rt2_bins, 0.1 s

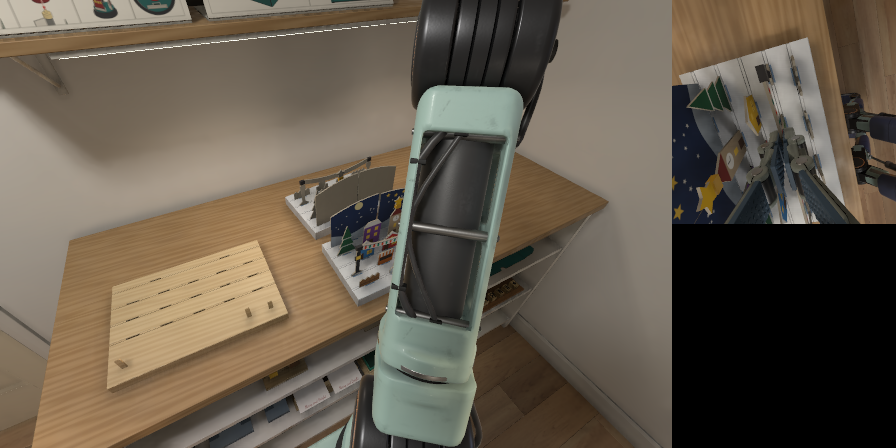R 392 -336 116, 0 0 -100, -100 0 0, 2. Base. Head -27 43. Camera -6 98 636, 66 -33 -68, -45 -89 0

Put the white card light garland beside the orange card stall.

0 128 128 127 128 129 128 255 128 128 128 128 128
